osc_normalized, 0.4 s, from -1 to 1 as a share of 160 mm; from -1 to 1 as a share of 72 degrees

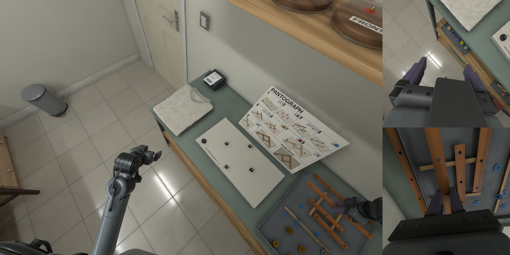R 329 -685 70, 0 0 -100, -82 58 -1, 21. L 369 260 163, 47 2 -88, 1 -100 -2, 94. Base. Camera 220 14 863, 42 10 -90, 23 -97 0

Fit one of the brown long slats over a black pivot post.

[0.194, 0.472, 0.148, -0.003, 0.000, 0.086, 1.00, 0.000, 0.000, 0.000, 0.000, 0.000, 0.000, -1.00, 0.000, 0.000, 0.000]
